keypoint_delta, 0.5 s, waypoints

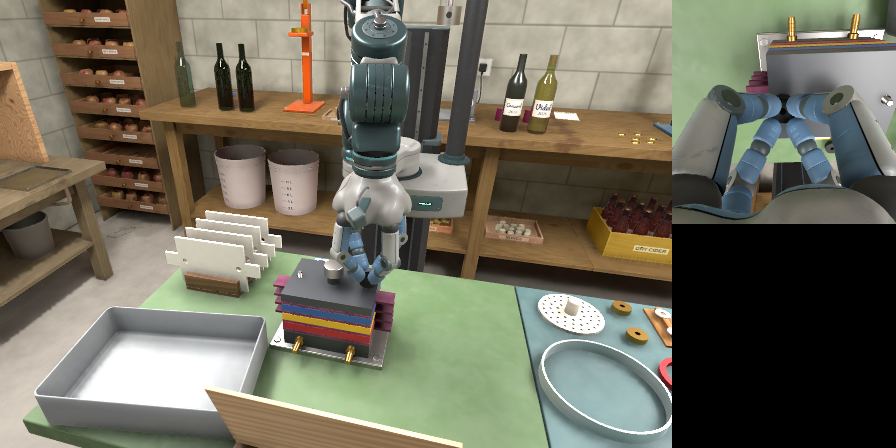R 53 361 525, 0 100 0, -48 0 88, 15, tips 0 -17 158, 17 0 158, 0 17 157, -18 0 158. Base. Camera 510, 0 48 88, 100 -1 0

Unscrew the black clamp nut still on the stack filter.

R501508500506500498494500501t500500500i501500500m500501500r500500500 B500500500
